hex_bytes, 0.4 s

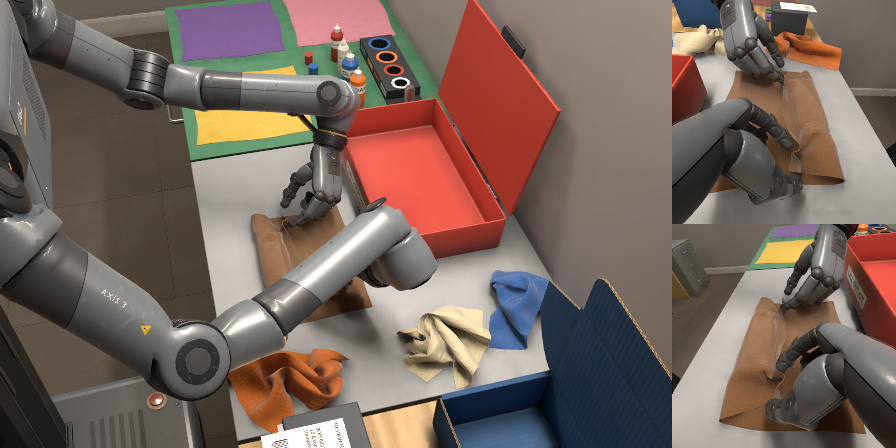R -29 939 757, -62 77 -16, -4 17 99, 19, tips 17 22 124, 26 70 125, 6 43 75, -13 40 67. L -75 941 941, -62 77 -14, -43 -19 88, 18, tips 17 -22 124, 26 -70 125, 6 -44 75, -13 -40 66. Base. Camera 971, 0 72 69, 100 -1 0

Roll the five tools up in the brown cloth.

76581268978B5E57A1CEB8008008008008008008008008008008008007727C76868915F9876D03800800800800800800800800800800800800800800800
